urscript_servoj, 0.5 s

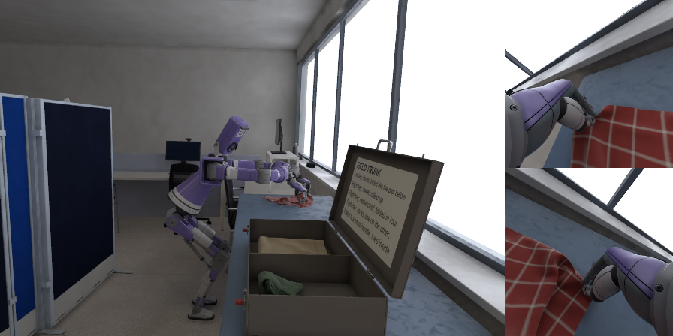R joints 123 17 -91 77 50 -85 87, 669 -47 38, 3 -1 -100, 91 -41 3, 0, tips 16 42 122, 21 56 125, 4 56 124, -13 54 122. L joints 122 25 -90 58 46 -72 74, 756 220 40, 10 6 -99, -83 -54 -12, 0, tips 16 -43 123, 21 -54 126, 4 -53 125, -13 -49 122. Torso joints 284. Base. Camera 307 -2293 543, 1 99 -12, 100 -1 3
servoj([2.1476, 0.2885, -1.5807, 1.3506, 0.8672, -1.4909, 1.5216]) # right
rq_move(255) # right
set_thumb([0.016, 0.042, 0.122]) # right
set_index([0.021, 0.056, 0.125]) # right
set_middle([0.004, 0.056, 0.124]) # right
set_ring([-0.013, 0.054, 0.122]) # right
servoj([2.1291, 0.4355, -1.5626, 1.0182, 0.8051, -1.2594, 1.2952]) # left
rq_move(255) # left
set_thumb([0.016, -0.043, 0.123]) # left
set_index([0.021, -0.054, 0.126]) # left
set_middle([0.004, -0.053, 0.125]) # left
set_ring([-0.013, -0.049, 0.122]) # left
set_torso([0.284])
set_base([0.000, 0.000, 0.0000])

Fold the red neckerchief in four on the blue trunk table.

servoj([2.2342, 0.3194, -1.5865, 1.3704, 0.7770, -1.4312, 1.4516]) # right
rq_move(253) # right
set_thumb([0.017, 0.049, 0.120]) # right
set_index([0.020, 0.049, 0.123]) # right
set_middle([0.004, 0.052, 0.123]) # right
set_ring([-0.013, 0.052, 0.122]) # right
servoj([2.2363, 0.5052, -1.5981, 1.1883, 0.7387, -1.2668, 1.3169]) # left
set_thumb([0.017, -0.054, 0.119]) # left
set_index([0.021, -0.046, 0.123]) # left
set_middle([0.005, -0.050, 0.124]) # left
set_ring([-0.013, -0.048, 0.122]) # left
